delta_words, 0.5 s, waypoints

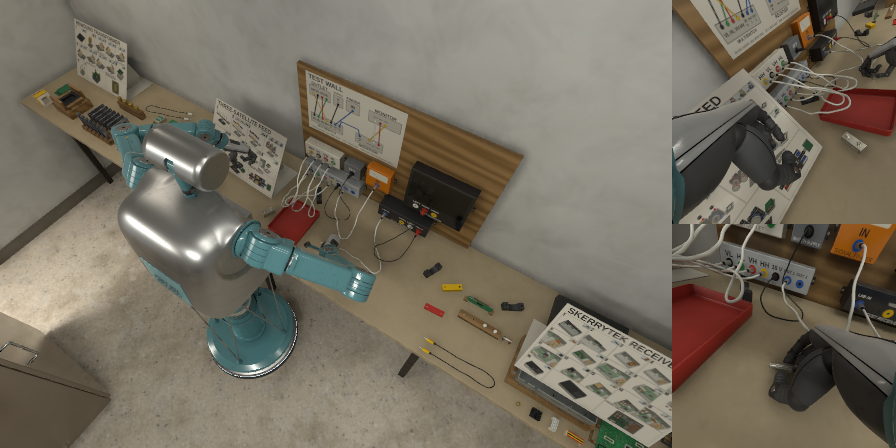R -41 1422 797, -36 89 28, 62 0 78, 5, tips 19 35 106, 18 65 107, 6 44 75. L -372 1234 1071, 11 96 -24, -91 0 -40, 10, tips 17 -29 106, 18 -65 108, 6 -43 74. Base. Camera 1418, 0 84 54, 100 -1 0

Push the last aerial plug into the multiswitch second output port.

R right 1 down 2 tipaway 0 close 5t500508496i501490496m500500497 L right 0 open 1t500500500i500500500m500500500 B500500500
